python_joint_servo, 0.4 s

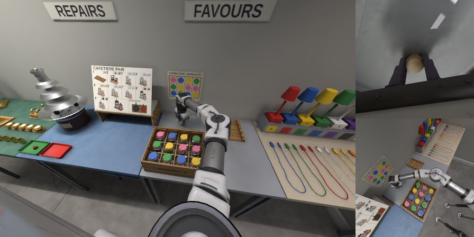R joints 9 88 -105 55 -83 77 80, 874 199 779, 0 0 -100, -57 -82 0, 33. Torso joints 616. Base. Camera 249 26 1415, 70 23 -67, 31 -95 0
arm.servo_j([0.162, 1.543, -1.826, 0.958, -1.446, 1.347, 1.397])
arm.gripper.move(0.033)
torso.move(0.616)
base.move(0.000, 0.000, 0.000)

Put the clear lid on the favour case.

arm.servo_j([0.180, 1.600, -1.801, 0.996, -1.421, 1.395, 1.411])
arm.gripper.move(0.000)
